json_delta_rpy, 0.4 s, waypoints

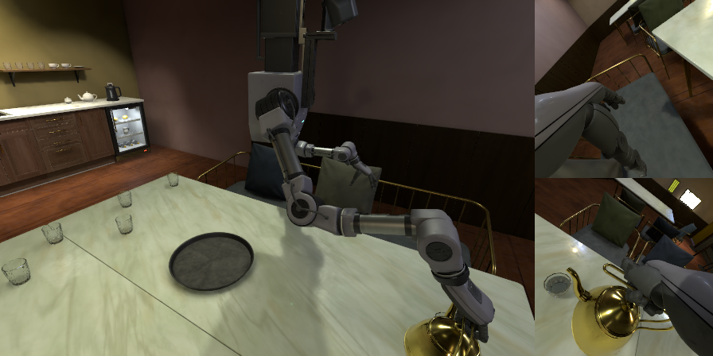R 576 -532 250, -10 11 -99, 96 -24 -12, 0, tips 54 100 78, 21 38 67, 5 43 76, -11 38 62, -29 51 77. L 378 370 149, 0 0 -100, -100 0 0, 96, tips 15 12 123, 26 -105 124, 5 -106 125, -16 -106 122, -40 -102 103. Base. Camera 301 -1072 792, -29 87 -41, 95 32 1

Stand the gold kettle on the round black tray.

{"right": {"position": {"x": 1.3, "y": -1.0, "z": 4.0}, "rotation": {"roll": -0.2, "pitch": -0.1, "yaw": 0.0}, "thumb": {"thumb_x": 0.4, "thumb_y": 0.0, "thumb_z": -0.1}, "index": {"index_x": 0.0, "index_y": 0.5, "index_z": -1.9}, "middle": {"middle_x": 0.0, "middle_y": 0.7, "middle_z": -2.3}, "ring": {"ring_x": 0.0, "ring_y": 0.2, "ring_z": -1.6}, "little": {"little_x": -0.2, "little_y": -0.1, "little_z": -0.1}}, "left": {"position": {"x": 1.0, "y": -0.8, "z": 0.1}}, "base": {"forward": -11.3, "left": 18.0, "turn_left": -2.6}}
